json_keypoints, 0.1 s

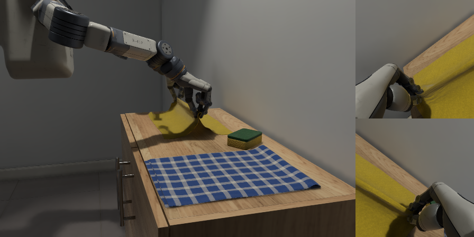R 483 -335 69, 10 -1 -99, 99 -2 10, 0, tips 15 37 125, 25 48 125, 7 49 126, -10 41 57, -22 41 52. L 483 -68 67, 9 0 -100, -100 -2 -9, 0, tips 14 -38 125, 25 -48 125, 5 -51 125, -10 -42 56, -22 -41 52. Camera 179 -1264 309, 24 94 -25, 97 -24 0
{"right": {"points": [471.2, -333.9, 188.5, 473.4, -334.4, 68.1, 493.3, -334.7, 70.1], "thumb": [14.9, 36.9, 125.2], "index": [24.7, 47.8, 124.8], "middle": [7.4, 48.6, 125.7], "ring": [-9.7, 41.2, 57.1], "little": [-21.8, 41.2, 51.5]}, "left": {"points": [472.1, -67.8, 186.7, 473.3, -68.5, 66.2, 493.2, -68.2, 68.1], "thumb": [14.3, -38.5, 125.2], "index": [24.8, -47.8, 124.9], "middle": [5.3, -50.6, 125.4], "ring": [-9.7, -41.8, 56.3], "little": [-21.7, -41.0, 51.5]}}

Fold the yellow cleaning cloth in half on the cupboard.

{"right": {"points": [477.6, -333.2, 229.3, 489.4, -334.0, 109.5, 509.1, -334.3, 113.1], "thumb": [16.6, 55.8, 118.7], "index": [21.2, 39.4, 122.1], "middle": [5.5, 40.2, 121.4], "ring": [-9.7, 42.1, 56.1], "little": [-21.5, 41.4, 51.5]}, "left": {"points": [478.4, -67.1, 227.5, 489.2, -68.1, 107.6, 508.9, -67.7, 111.1], "thumb": [16.7, -55.9, 119.2], "index": [21.2, -40.0, 121.7], "middle": [5.5, -43.7, 122.3], "ring": [-10.8, -42.6, 55.5], "little": [-21.2, -40.8, 51.6]}}
